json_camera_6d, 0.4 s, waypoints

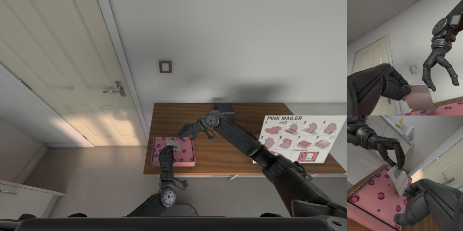R 78 130 647, -2 66 75, -99 -9 5, 45, tips 13 11 104, 18 68 105, 3 68 105, -11 69 102, -23 71 91. L -9 168 593, 21 -44 88, 28 88 37, 0, tips 12 -36 103, 15 -43 105, 4 -43 106, -10 -39 101, -23 -40 92. Base. Head 0 49. Camera 1570, 0 -66 -75
{"right": {"position": [0.078, 0.130, 0.647], "rotation": [-0.097, 0.750, -0.655, -0.995, -0.089, 0.046], "gripper": 0.045, "thumb": [0.013, 0.011, 0.104], "index": [0.018, 0.068, 0.105], "middle": [0.003, 0.068, 0.105], "ring": [-0.011, 0.069, 0.102], "little": [-0.023, 0.071, 0.091]}, "left": {"position": [-0.009, 0.168, 0.593], "rotation": [0.937, -0.170, -0.306, 0.282, 0.884, 0.373], "gripper": 0.000, "thumb": [0.012, -0.036, 0.103], "index": [0.015, -0.043, 0.105], "middle": [0.004, -0.043, 0.106], "ring": [-0.010, -0.039, 0.101], "little": [-0.023, -0.040, 0.092]}, "base": [0.000, 0.000, 0.000], "head": [-0.001, 0.852]}

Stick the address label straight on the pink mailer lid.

{"right": {"position": [0.068, 0.134, 0.652], "rotation": [-0.111, 0.747, -0.655, -0.994, -0.098, 0.056], "gripper": 0.045, "thumb": [0.013, 0.010, 0.104], "index": [0.018, 0.068, 0.105], "middle": [0.003, 0.068, 0.105], "ring": [-0.011, 0.069, 0.102], "little": [-0.023, 0.071, 0.091]}, "left": {"position": [-0.009, 0.192, 0.612], "rotation": [0.935, -0.178, -0.305, 0.289, 0.882, 0.372], "gripper": 0.000, "thumb": [0.021, -0.051, 0.097], "index": [0.016, -0.029, 0.100], "middle": [0.003, -0.042, 0.105], "ring": [-0.010, -0.038, 0.101], "little": [-0.023, -0.041, 0.092]}, "base": [0.000, 0.001, 0.001], "head": [0.000, 0.852]}
